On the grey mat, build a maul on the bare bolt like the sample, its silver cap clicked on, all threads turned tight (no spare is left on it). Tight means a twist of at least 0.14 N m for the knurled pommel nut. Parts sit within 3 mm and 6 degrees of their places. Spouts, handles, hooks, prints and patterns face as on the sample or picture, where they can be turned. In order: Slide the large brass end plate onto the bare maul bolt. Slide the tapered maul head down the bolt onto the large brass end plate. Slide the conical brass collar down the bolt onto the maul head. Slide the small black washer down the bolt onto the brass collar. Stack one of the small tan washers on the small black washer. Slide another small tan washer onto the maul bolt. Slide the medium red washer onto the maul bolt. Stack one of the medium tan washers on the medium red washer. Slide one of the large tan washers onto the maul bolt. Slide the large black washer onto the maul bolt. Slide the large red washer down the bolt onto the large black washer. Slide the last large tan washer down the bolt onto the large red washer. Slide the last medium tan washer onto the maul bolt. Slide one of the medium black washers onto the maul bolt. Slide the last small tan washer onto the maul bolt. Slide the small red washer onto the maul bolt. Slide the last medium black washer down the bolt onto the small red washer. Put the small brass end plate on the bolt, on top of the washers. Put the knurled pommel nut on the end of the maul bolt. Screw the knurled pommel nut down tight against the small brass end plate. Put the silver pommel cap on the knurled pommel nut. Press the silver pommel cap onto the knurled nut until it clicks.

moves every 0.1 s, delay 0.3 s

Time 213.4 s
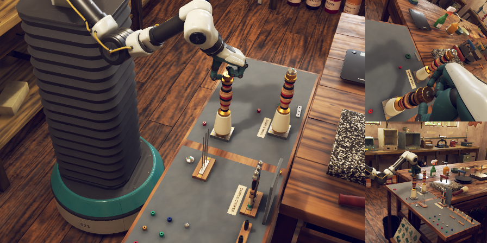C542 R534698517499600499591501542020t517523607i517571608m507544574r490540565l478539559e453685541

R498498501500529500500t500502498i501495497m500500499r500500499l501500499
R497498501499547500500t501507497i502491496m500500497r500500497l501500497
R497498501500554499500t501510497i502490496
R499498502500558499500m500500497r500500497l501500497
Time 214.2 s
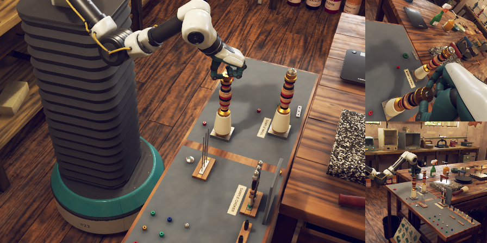C542 R534698517500600500599500517013t517526606i518566607m507544571r490540563l479539557e451689545

R499499503499558501500t501507497i501491496m500500497l500500498
R499499503499558501500t500506498i501492497m500500497r500501498l500501498
R500499502500558501500t500505498i501493497
R500499502500558501500t500502499i500497499m500501500l501500500
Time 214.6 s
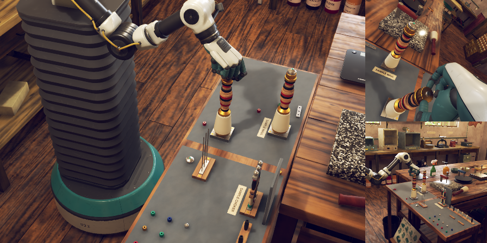C542 R534698517501600501579500439013t517527606i517566608m507544567r490540559l479539554e456693562

R500499502500557501500t500499500i501500500m500500502r500500501l500499501
R500499502499526501500t500497500i500503500
R499498502499482501500t500495500i500504500
R498499501500452500500i500504500
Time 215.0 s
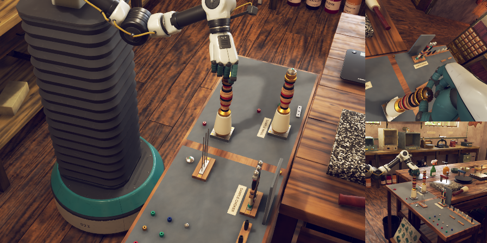C542 R534698517501600501510500401013t517527607i517566608m507544564r490541557l479540552e465685570

R497497501500443500500t500498500i500503500m500500502r500500502l501500502
R498497500500441500500i499502500m500500505r500498503l501500503
R500498501500441500500i499501499m500500506r500498503
R501499501500441500500m500500505r500499503
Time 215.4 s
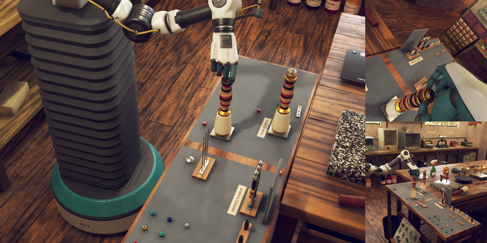C542 R534699518500600500506500400019t517523607i517569608m507544566r490541558l478539553e464686571

R501499501500441500500m500500503l500500502
R500498501500441500500r500500502
R500498502500442500500m500500501r500500502l500500502
R500497502501441500500l500500502
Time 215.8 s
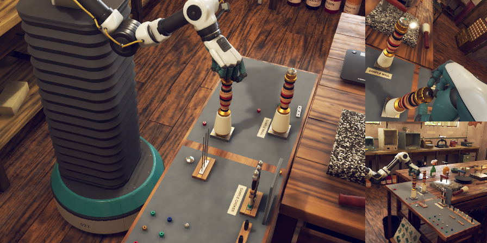C542 R534699517500600500583500444021t517522607i517572608m507544572r491539562l479539556e455693562

R500497502501441500500t500503500i500498500r499501502l500500502
R499497501501445500500t500505500i501495500
R499498501501449500500
R499497502501457500500t500503500i500495500
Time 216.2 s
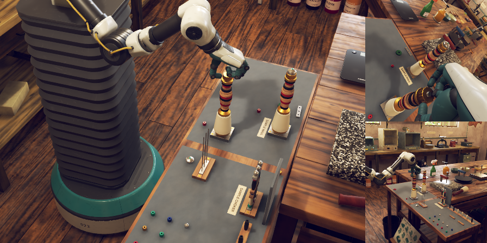C542 R535699517499600499597501522021t517522607i517572607m507544574r491539564l479539558e452688545

R499497502501475500500i499500500
Rt499500499i500497499
R498498501500499500500t500504497i501494497m500500497r500501498l501500498
Rt500508496i502489495r500500497l501500497
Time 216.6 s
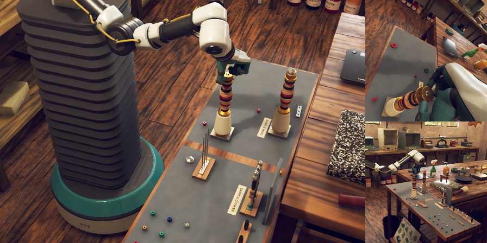C542 R535698517500600500559500581014t517526607i517568608m507544574r490540566l479539560e460673538

Rt501509497i502491496m500500497
Rt501511497i502489496m500500497r500500497l501500497
R499498501500513500500m500500497r500500497
R499498501500531500500m500500497l501500498
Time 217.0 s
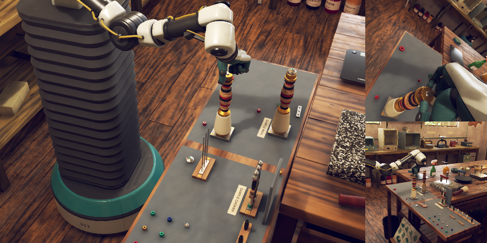C542 R535698517500600500553500585013t517526606i517566607m507544572r490540564l479539558e462670538

R498499501499544500500t501510496m500500497r500501497l500500498
R498499502500552500500t501509496i501490496m500500497l500500498
R499499503500557499500i501491496m500500497r500501497l500500498
R499499502500558499500t501508497m500500497l500501498
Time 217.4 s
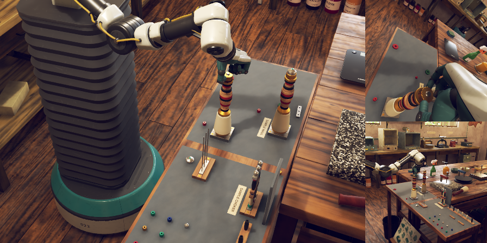C542 R535698517500600500562500578013t517527607i518566608m507544568r490540561l479539555e458676538

R499499502500558500500t501507497i502492496m500501498r500501498
R499499502500558500500l500501499
R499499502499558500500i501492497m500501499r500501499l500501499
R499499502499559501500r500501499l500501499
